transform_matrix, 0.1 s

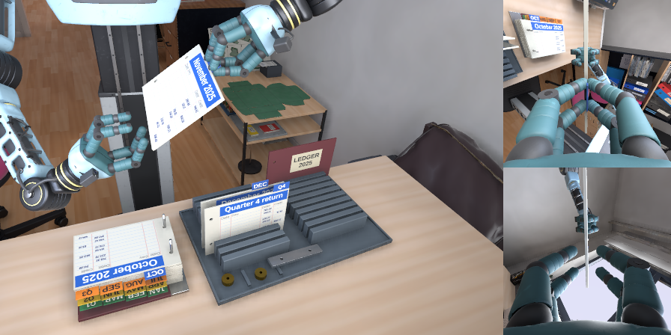R 493 26 1079, 2 81 59, 11 -58 80, 25, tips 18 -21 131, 19 21 131, -19 21 131, -19 -21 131. L 473 182 1196, -1 -82 -57, 10 -56 82, 0, tips 19 5 130, 19 -6 131, -19 -6 130, -19 6 131. Base. Camera 1111 73 1438, -77 23 -59, 25 97 6
right matrix: -0.993 0.113 0.017 0.493 -0.052 -0.584 0.810 0.026 0.101 0.804 0.586 1.079; gripper: 0.025; thumb: 0.018 -0.021 0.131; index: 0.019 0.021 0.131; middle: -0.019 0.021 0.131; ring: -0.019 -0.021 0.131
left matrix: 0.995 0.100 -0.010 0.473 0.049 -0.564 -0.824 0.182 -0.088 0.820 -0.566 1.196; gripper: 0.000; thumb: 0.019 0.005 0.130; index: 0.019 -0.006 0.131; middle: -0.019 -0.006 0.130; ring: -0.019 0.006 0.131
base: 0.000 0.000 0.000

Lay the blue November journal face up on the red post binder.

right matrix: -0.994 0.109 0.015 0.493 -0.053 -0.588 0.807 0.031 0.096 0.801 0.591 1.081; gripper: 0.020; thumb: 0.018 -0.016 0.131; index: 0.019 0.016 0.131; middle: -0.019 0.016 0.131; ring: -0.019 -0.017 0.131
left matrix: 0.995 0.100 -0.010 0.473 0.048 -0.562 -0.826 0.182 -0.088 0.821 -0.564 1.197; thumb: 0.019 -0.017 0.116; index: 0.019 0.028 0.104; middle: -0.019 0.029 0.104; ring: -0.019 -0.028 0.105
